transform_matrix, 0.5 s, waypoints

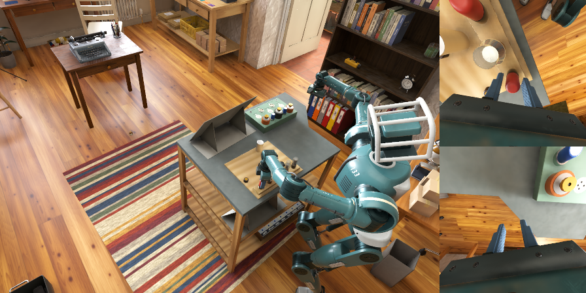R 279 -743 150, 1 0 -100, 94 -33 0, 32. L 477 -29 68, 0 0 -100, -25 97 0, 39. Base. Camera 479 976 1282, 17 -69 -70, -96 -29 5
right matrix: 0.334 0.943 0.005 0.279 0.943 -0.334 0.002 -0.743 0.004 0.004 -1.000 0.150; gripper: 0.032
left matrix: -0.968 -0.252 0.001 0.477 -0.252 0.968 0.003 -0.029 -0.001 0.002 -1.000 0.068; gripper: 0.039
base: 0.000 0.000 0.000

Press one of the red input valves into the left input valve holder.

right matrix: 0.334 0.943 0.005 0.279 0.943 -0.334 0.004 -0.743 0.005 0.003 -1.000 0.150
left matrix: -0.968 -0.252 0.003 0.477 -0.252 0.968 0.002 -0.029 -0.003 0.001 -1.000 0.065; gripper: 0.017
